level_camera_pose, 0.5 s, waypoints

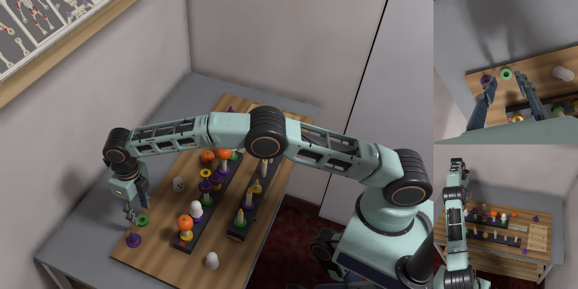R -243 956 630, 1 100 0, 42 0 91, 50. Base. Camera 1035, -1 73 68, 100 1 0
R439739408501600500542500591050 B500500500

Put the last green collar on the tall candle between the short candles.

R440748408500600500542500591050
